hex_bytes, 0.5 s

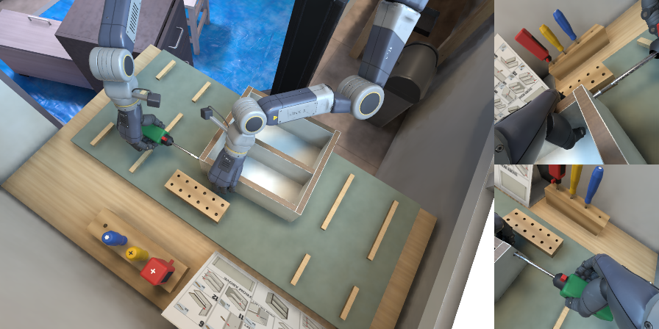R -200 721 351, 38 89 25, -41 40 -82, 36, tips 14 19 125, 20 69 125, 2 69 125, -13 69 122, -28 66 109. L -19 776 248, 3 100 3, 49 -4 87, 10, tips 15 -30 124, 22 -55 125, 4 -55 125, -13 -55 122, -28 -54 109. Base. Camera 840, 7 93 35, 100 -7 0

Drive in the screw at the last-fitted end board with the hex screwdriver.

80A8057FE800800800C82800800800800800800800800800800800800800800800800800800800800800FFF800800800800800800800800800800800800800800800800800800
